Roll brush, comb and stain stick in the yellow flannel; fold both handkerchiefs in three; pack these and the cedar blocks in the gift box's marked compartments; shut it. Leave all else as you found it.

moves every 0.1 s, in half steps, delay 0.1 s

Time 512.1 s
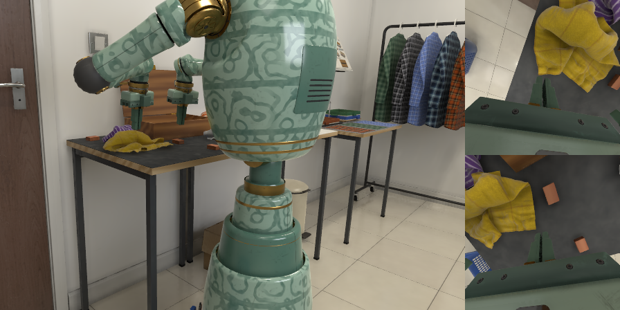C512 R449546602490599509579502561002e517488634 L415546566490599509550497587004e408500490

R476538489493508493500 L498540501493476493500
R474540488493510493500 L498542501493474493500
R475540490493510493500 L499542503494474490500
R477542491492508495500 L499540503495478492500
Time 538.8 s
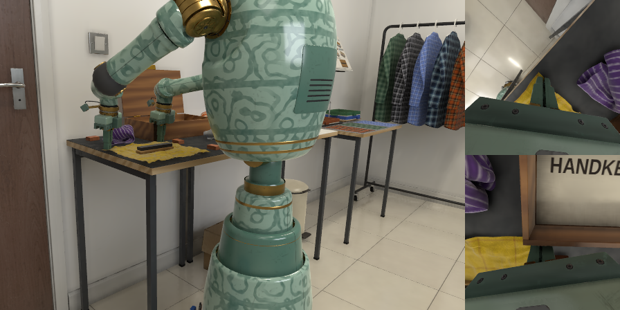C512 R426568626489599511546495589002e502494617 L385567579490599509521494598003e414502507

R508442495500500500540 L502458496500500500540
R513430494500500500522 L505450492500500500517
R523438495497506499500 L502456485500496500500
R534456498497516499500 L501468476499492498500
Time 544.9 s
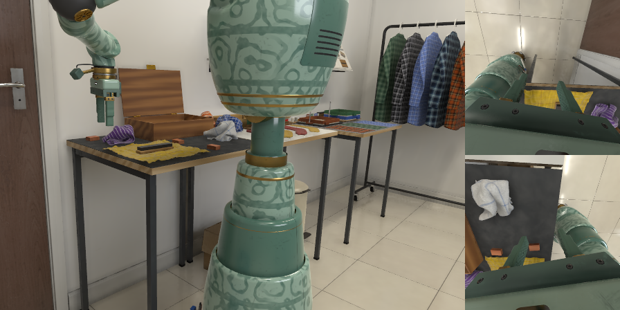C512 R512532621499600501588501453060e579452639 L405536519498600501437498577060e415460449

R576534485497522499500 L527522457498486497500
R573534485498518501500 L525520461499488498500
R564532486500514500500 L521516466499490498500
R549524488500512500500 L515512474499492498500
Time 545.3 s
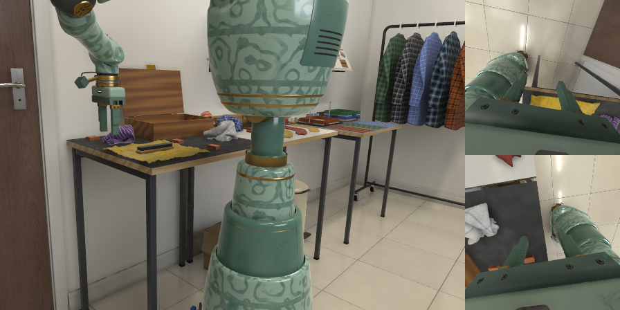C512 R528539619499600500579500439060e590450636 L411541510499600500429499570060e417459443

R537518491500510500500 L510510482499494498500
R521510496 L505506490500496500500
R509502499 L504502495
hold
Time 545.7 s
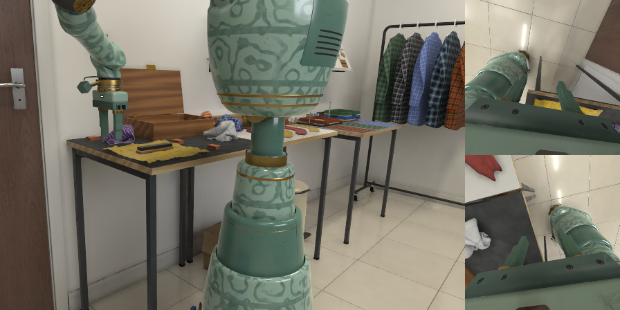C512 R536543617499600500574500433060e595449634 L413543506500600500426500567060e418458440

hold
hold
hold
L504516495500500500540
L510534486500500500540
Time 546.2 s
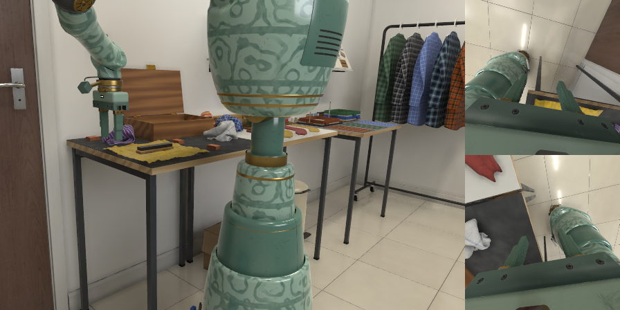C512 R537543617499600500574500433060e595448634 L414543505500600500425500567060e419458440

L516554480500500500540
L521570473500500500518
L522576472
L522576472
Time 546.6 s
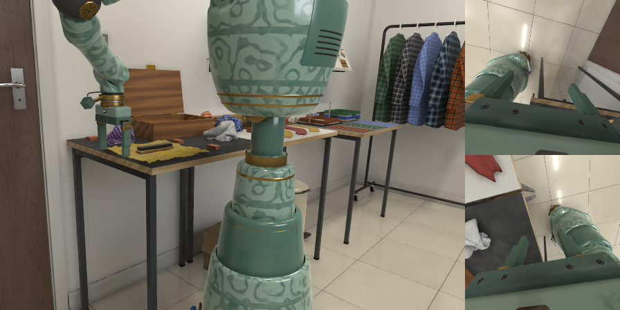C512 R537543617499600500575500433060e595448634 L417555501500600500425500567110e421462440

L523576473
L523576473
L525576480
L527578483
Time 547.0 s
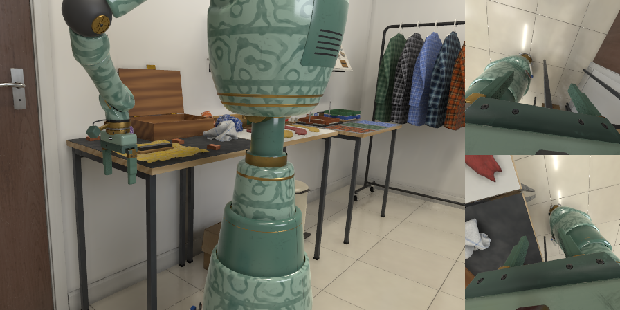C512 R537543617499600500575500433060e595448634 L422572496500600500425500567110e426470441

L528578487
L528578492
L528576492
L529576494500502500500
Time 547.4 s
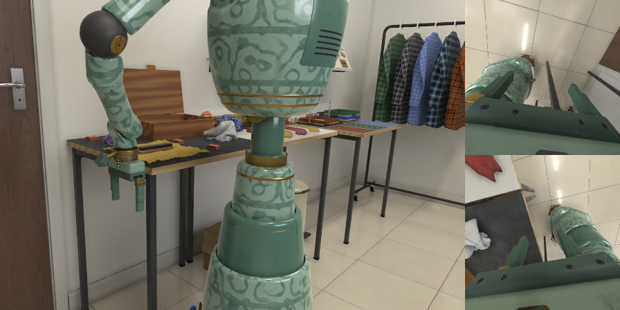C512 R537543617499600500575500433060e595448634 L428590493500600500425500566110e432480446

L531578492
L528576492
L525566494
L520554494
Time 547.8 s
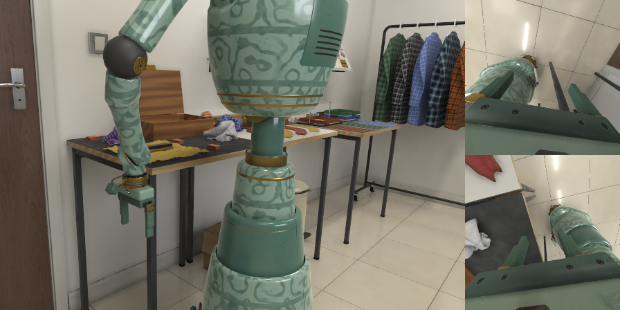C512 R537543617499600500575500433060e595448634 L434608491501600500426501567110e441490456

L516542495
L510528496
L504514500
L500504500
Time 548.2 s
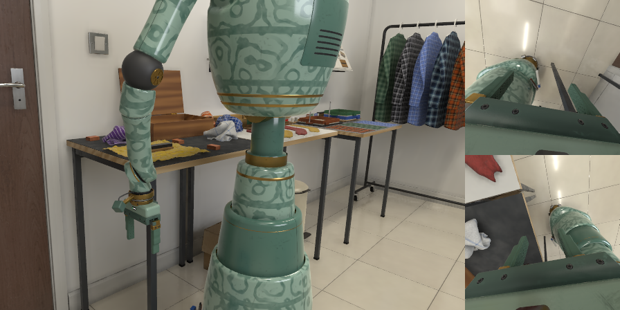C512 R537543617499600500575500433060e595448634 L438618490500600500426500567110e447496464

hold
hold
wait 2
B499500500
B497500500
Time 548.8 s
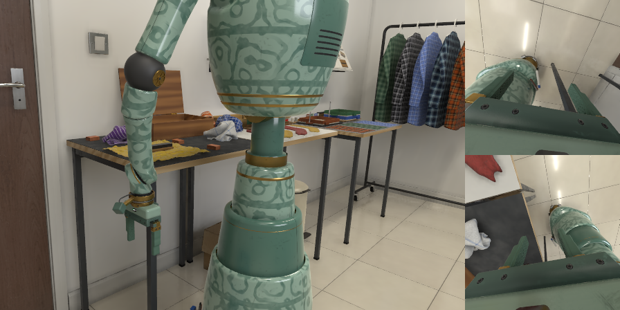C512 R537543617499600500575500433060e595448634 L438618490500600500426500567110e447496465

B496500500
B496500500
B495500500
B494500500
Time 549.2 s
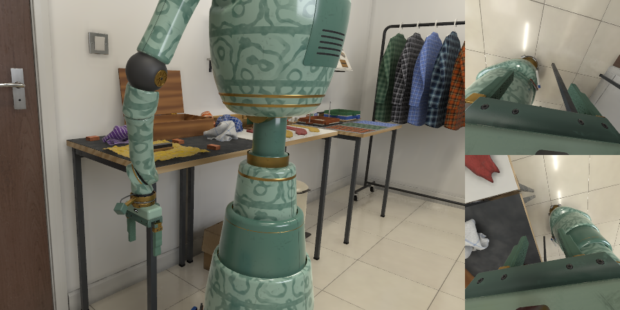C512 R538543615499600500575500433060e596448633 L439618489500600500426500567110e448496464

B493500500
B492500500
B492500500
B491500500
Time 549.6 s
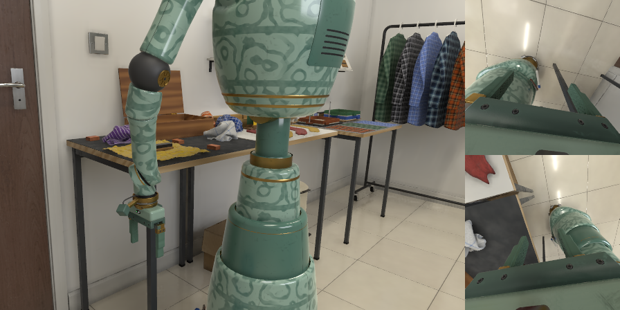C512 R540543613499600500575500433060e599448631 L442618487500600500426500567110e451496462

B490500500
B489500500
B488500500
B487500500
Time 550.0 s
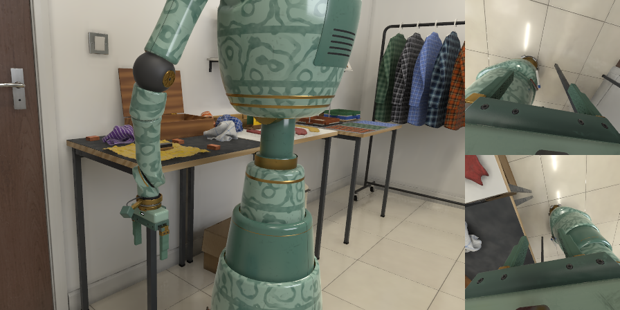C512 R544543610499600500575500433060e602448628 L445618484500600500426500567110e454496459

B487500500
B487500500
B486500500
B485500500
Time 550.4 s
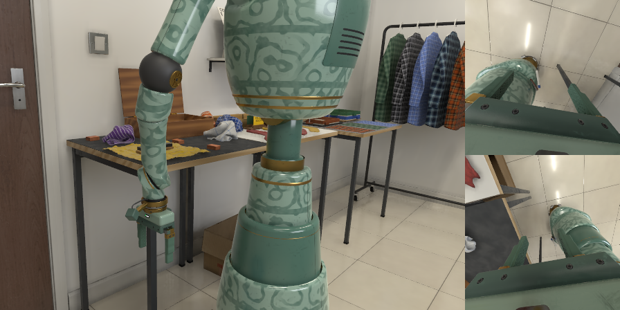C512 R548543606499600500575500433060e606448624 L449618480500600500426500567110e458496455

B485500500
B485500500
B484500500
B484500500
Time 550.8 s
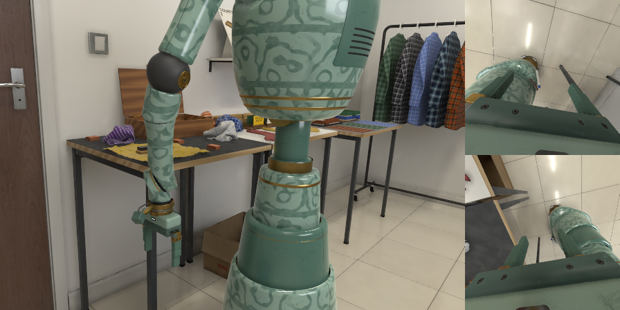C512 R553543602499600500575500433060e611448620 L454618475500600500426500567110e463496450

B484500500
B483500500
B483500500
B483500500
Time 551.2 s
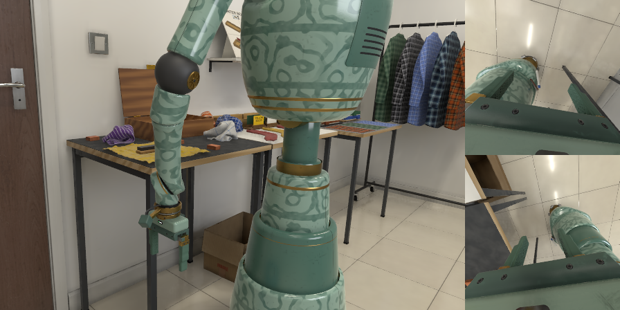C512 R558543597499600500575500433060e617448615 L460618470500600500426500567110e469496446

B483500500
B483500500
B484500500
B483500500
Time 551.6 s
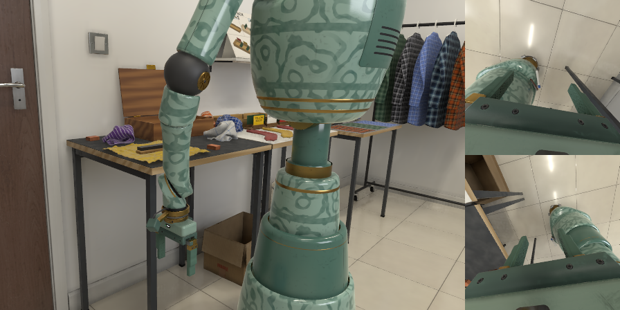C512 R564543592499600500575500433060e622448610 L465618465500600500426500567110e474496440

B483500500
B484500500
B484500500
L500500500 B484500500
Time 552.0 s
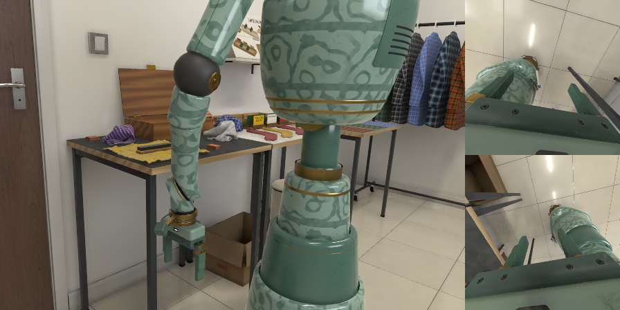C512 R570543587499600500575500433060e628448605 L471618460500600500426500567110e480496436

B485500500
B485500500
B485500500
B486500500
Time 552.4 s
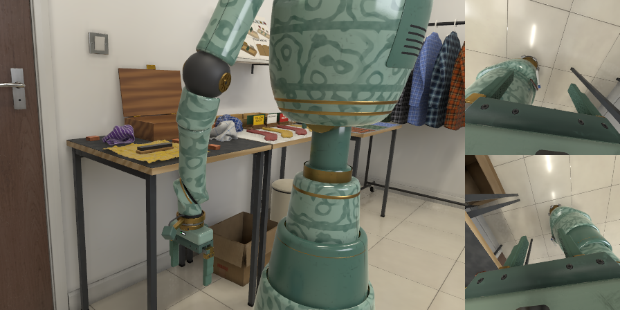C512 R575543582499600500575500433060e633448600 L476618456500600500426500567110e485496431

B487500500
B487500500
B487500500
B488500500
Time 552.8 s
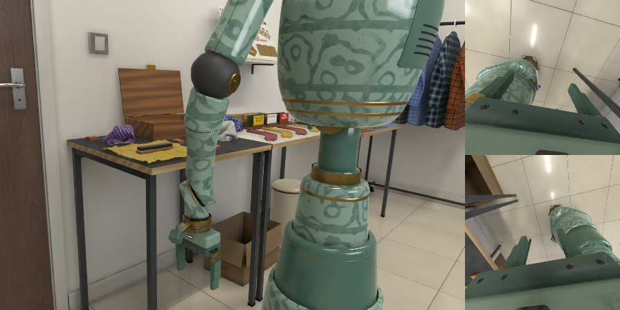C512 R579543578499600500575500433060e637448596 L480618452500600500426500567110e489496427

B489500500
B490500500
B491500500
B492500500
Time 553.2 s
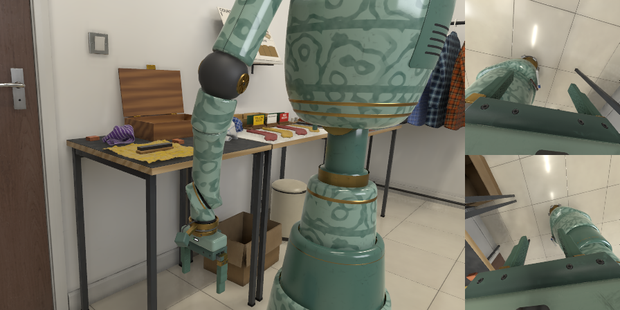C512 R583543575499600500575500433060e641448593 L484618449500600500426500567110e493496423

B492500500
B493500500
B494500500
B495500500
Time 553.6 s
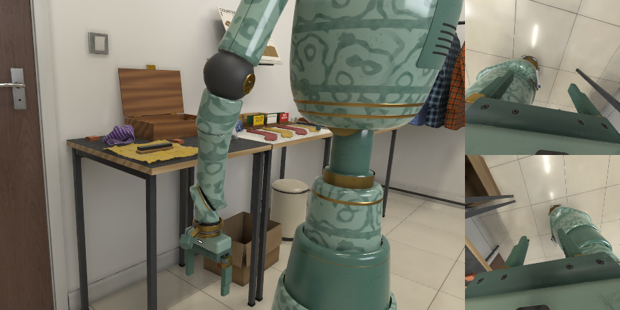C512 R585543573499600500575500433060e643448591 L486618446500600500426500567110e496496421

B496500500
B496500500
hold
hold
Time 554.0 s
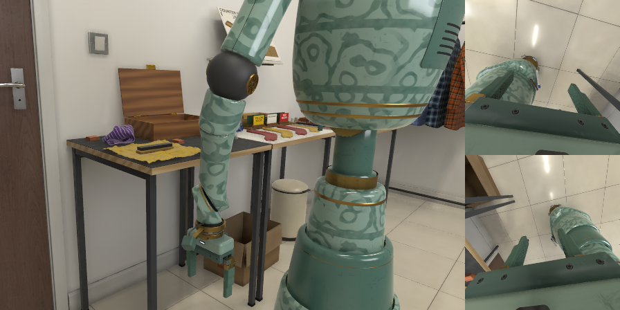C512 R586543572499600500575500433060e645448589 L488618445500600500426500567110e497496420

hold
hold
hold
hold
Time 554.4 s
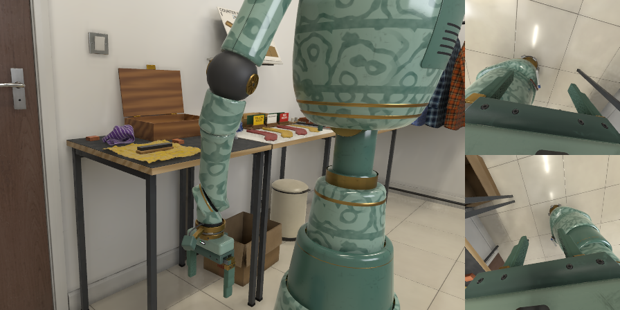C512 R586543572499600500575500433060e645448589 L488618445500600500426500567110e497496420

hold
R500506500e502508499 L500506500e502506499
R500516500e503520498 L500516500e503518498
R502526499e503532498 L502526499e502528496
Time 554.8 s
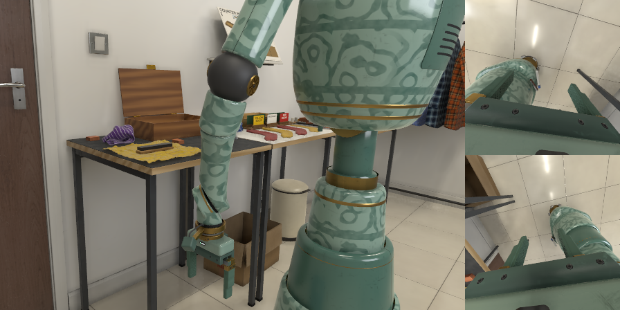C512 R586544572499600500574500433060e645449589 L488619445500600500426500567110e497497420

R500536500e502538499 L502536499e501536497
R500544500e500546500 L501546497e503544505
R500552500e499550498 L500552500e508548516
R500546500e500546500 L500546500e504544510
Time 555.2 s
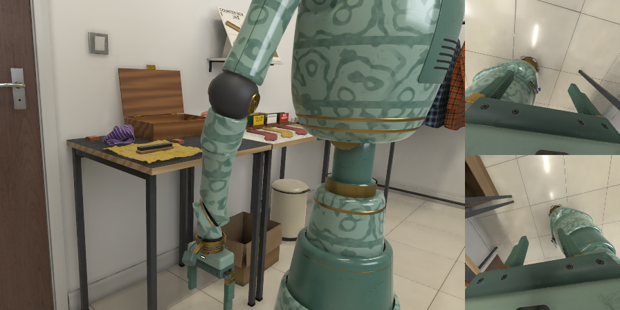C512 R586553572500600500575500433060e645458589 L488629445500600500426501567110e498505420

R500538500e501542502 L500540500e499540498
R500538500e501540502 L499538498e497540495
R502538499e499540503 L502538499e497540495
R502538499e499540503 L502538499e496540498
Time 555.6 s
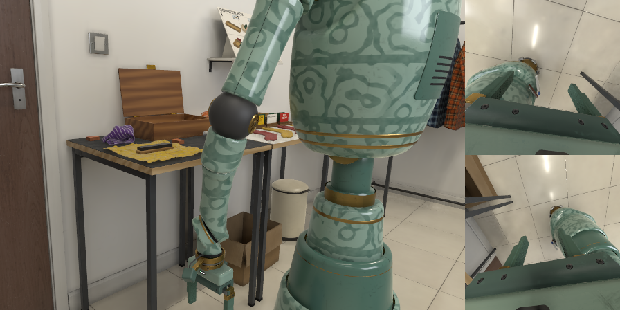C512 R586563572500600500575500433060e645467589 L488638445500600500426500567110e498514421

R500536500e499540503 L500538500e496538498
R499538498e498540504 L500540500e497540499
R499542498e498542504 L500542500499500498500e498542501
R500542500e499544503 L500542500e497542499
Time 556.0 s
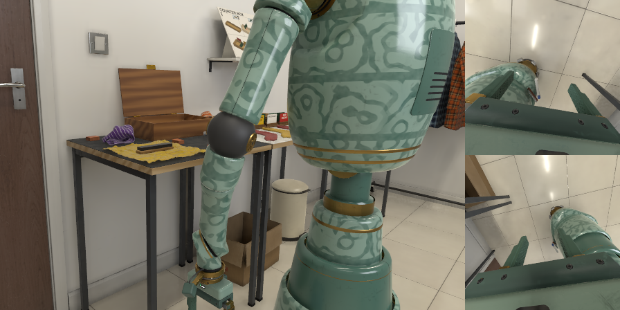C512 R586572571500600500574500433060e645476589 L488647445501600500426501567110e498523421

R500540500e499542503 L500540500e495542496
R500540500e498540504 L501540497e496540493
R502542499499500498500e498542504 L501542497e496542498
R500542500e499542503 L500542500e497542499
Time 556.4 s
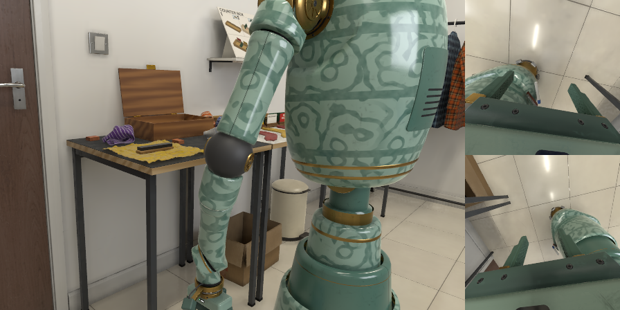C512 R586581571500600500575500433060e645486590 L488656445501600499426501567110e497533420

R500540500e499540503 L498540501e496540498
R500538500e500538504 L500538500e495540496
R500536500e499536506 L500538500e494538494
R500534500501500502500e500536504 L498536501e493538493
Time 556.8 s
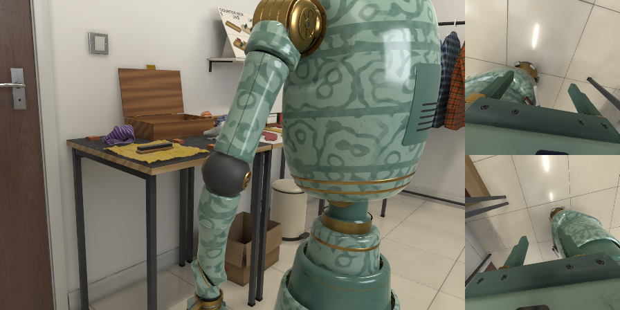C512 R586590571500600499575499433060e645495591 L488665445501600499426501567110e496542420

R500528500e502532506 L497528502501500502500e492534484
R500518500e500522504 L498518501e493524485
R498508501e500512500 L498508501
hold
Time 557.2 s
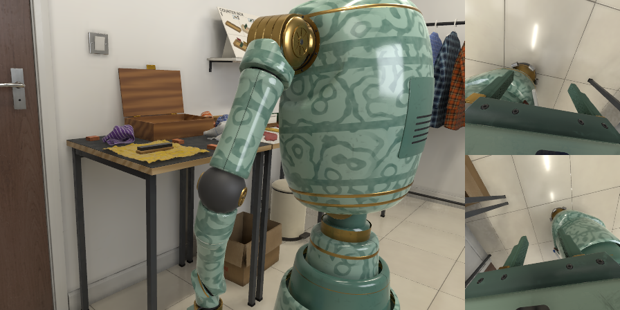C512 R586595572499600500574500433060e645501592 L488671445500600500426501567110e494549417

hold
hold
hold
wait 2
R500504500
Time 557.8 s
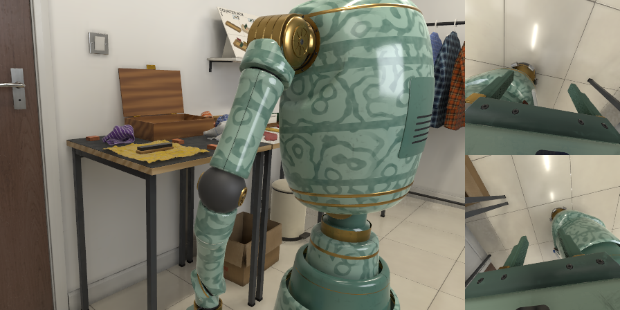C512 R586596572500600500575500433060e645502592 L488671445500600500426500567110e494549418

R500510500e500510500 L500498500e496504486
R502512499e501514502 Le494506480
R502514499e499516503 Le493508478
R500518500e499518503 Le492508479
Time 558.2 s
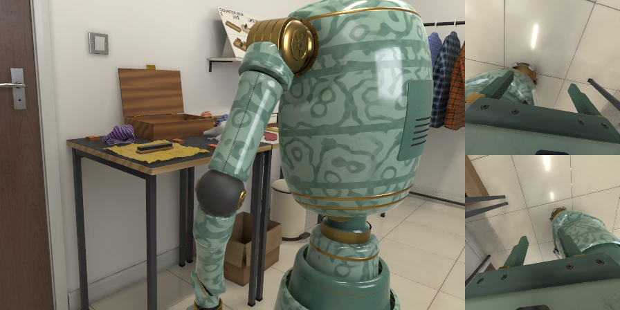C512 R586598572500600499575500433060e645504592 L488671445500600500426501567110e494550415

R500522500e498522504 Le489510479
R500526500e498524504 Le488510477
R502528499e498528504 Le488512477
R502530499e496530505 Le487512475
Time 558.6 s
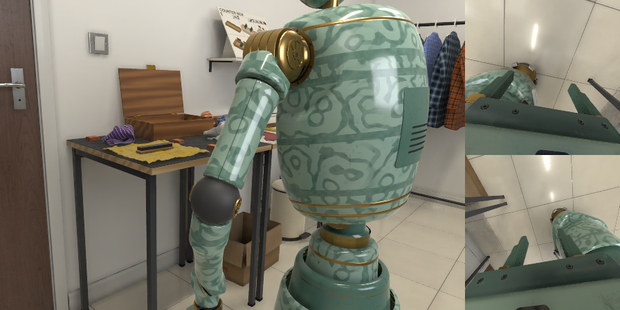C512 R586603572500600499575500433060e644508593 L488671445500600500426501567110e492552411

R500532500e494532506 Le487514475
R500536500e494534506 Le484514475
R500538500e494536509 Le483514477
R500540500e494536509 Le483514477
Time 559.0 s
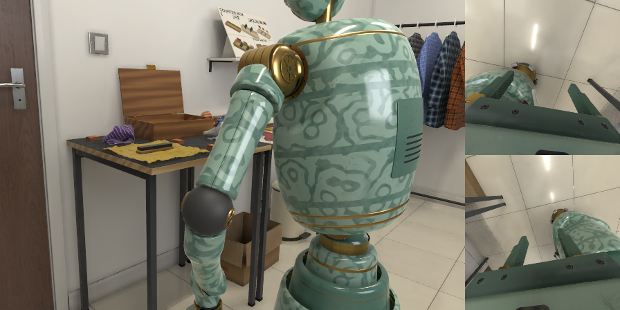C512 R587611572500600499575500433060e643515594 L488671445500600500426500567110e488555405

R500540500e494538509 Le484514479
R500542500e493538507 Le483514480
R500542500e493540507 Le482514483
R502544499e493540507 Le482514483
